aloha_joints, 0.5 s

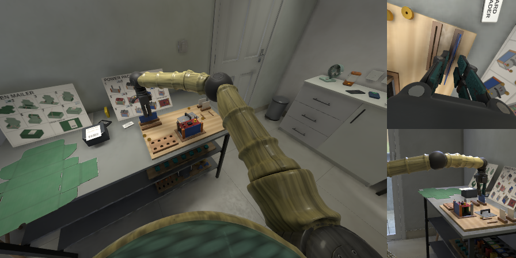R joints 100 8 73 60 106 82 -53, 921 77 100, 0 0 -100, 98 22 0, 22. Torso joints 563. Camera 131 -24 618, 71 -21 -67, -28 -96 0
[1.743, 0.145, 1.278, 1.050, 1.856, 1.428, -0.931, 0.20, 0.563]

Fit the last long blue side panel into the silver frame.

[1.743, 0.146, 1.277, 1.054, 1.855, 1.426, -0.929, 0.01, 0.564]
